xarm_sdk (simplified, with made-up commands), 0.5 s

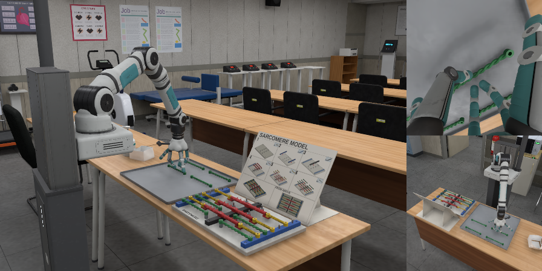R 561 323 756, 0 5 -100, 100 8 0, 21, tips 0 -19 146, 113 -37 129, 11 15 146, -10 15 146, -112 -37 129. Base. Camera -332 -1441 1404, 50 83 -24, 86 -51 -1
arm.set_servo_cartesian([560.6, 323.3, 755.7, 179.8, -3.0, 94.8])
arm.set_gripper_position(113)
arm.move_thumb(0.0, -18.9, 146.3)
arm.move_index(112.8, -37.0, 128.9)
arm.move_middle(10.6, 15.1, 146.2)
arm.move_ring(-10.4, 14.9, 146.4)
arm.move_little(-112.3, -36.9, 129.1)
base.move(0.0, 0.0, 0.0)

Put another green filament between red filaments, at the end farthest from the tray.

arm.set_servo_cartesian([560.8, 323.0, 740.0, 179.8, -3.0, 94.8])
arm.set_gripper_position(100)
arm.move_thumb(0.0, -16.4, 146.3)
arm.move_index(112.7, -37.1, 128.9)
arm.move_middle(9.6, 13.1, 146.2)
arm.move_ring(-9.4, 12.4, 146.4)
arm.move_little(-112.4, -37.0, 129.0)
base.move(0.0, -0.1, 0.0)
